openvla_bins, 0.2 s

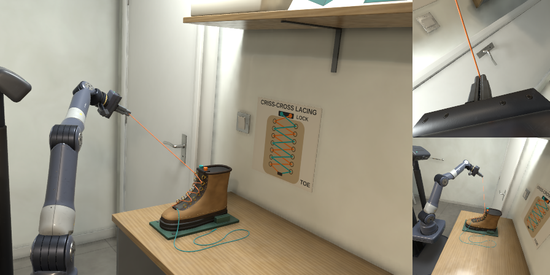R -353 -111 1756, 66 34 67, -55 82 13, 1. Base. Camera 642, 6 -98 -21

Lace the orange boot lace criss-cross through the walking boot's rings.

128 128 128 128 128 128 0 128 128 128
